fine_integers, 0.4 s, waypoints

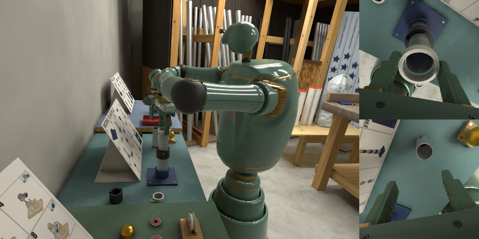R 461 -184 199, -1 0 -100, -70 -72 1, 62. L 422 89 236, 0 0 -100, 36 -93 0, 52. Base. Camera 433 919 575, -8 -94 -33, -100 6 7
46140,-18448,19899,29082,-11803,-99,6174,42241,8866,23594,-30868,-5756,68,5202,0,0,0

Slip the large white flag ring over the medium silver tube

46118,-18444,19917,29080,-11803,-93,6174,42213,8866,22518,-30877,-5751,39,4222,4,-11,0
